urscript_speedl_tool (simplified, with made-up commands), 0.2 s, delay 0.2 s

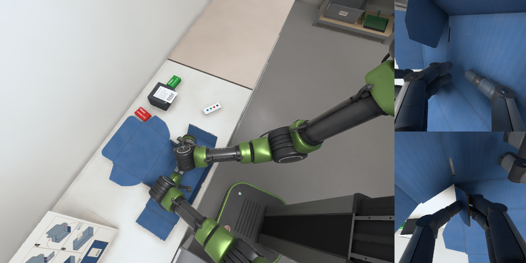R -121 840 318, -40 87 28, -52 4 -86, 0, tips 0 -3 143, 12 11 147, -12 10 148. L -97 875 216, 33 60 73, -25 80 -55, 21, tips 0 17 144, 12 -22 147, -12 -21 147. Base. Camera 903, -4 91 42, 100 4 0

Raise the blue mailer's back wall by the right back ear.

right: speedl(in_tool([0.000, 0.000, 0.000, 0.00, 0.00, 0.00]), a=5)
right: rq_move(255)
right: set_thumb([0.000, 0.000, 0.000])
right: set_index([0.000, 0.000, 0.000])
right: set_middle([0.000, 0.000, 0.000])
left: speedl(in_tool([0.000, 0.000, 0.000, 0.00, 0.00, 0.00]), a=5)
left: rq_move(144)
left: set_thumb([0.000, 0.016, -0.002])
left: set_index([0.000, 0.000, 0.000])
left: set_middle([0.000, 0.000, 0.000])
set_base([0.000, 0.000, 0.00])
